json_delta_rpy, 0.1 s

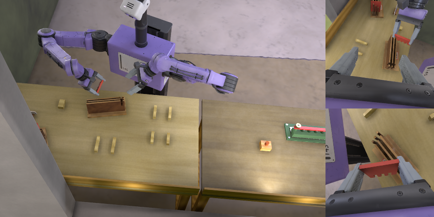R 305 -127 224, -31 45 -84, 95 5 -32, 76. L 313 65 365, 40 -60 -69, -85 -53 -2, 94. Base. Camera 1199 557 1666, -53 -18 -83, -41 91 6

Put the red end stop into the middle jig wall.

{"right": {"position": {"x": -5.8, "y": 9.2, "z": -0.4}, "rotation": {"roll": 2.9, "pitch": -1.3, "yaw": 2.3}, "grip": 0.71}}
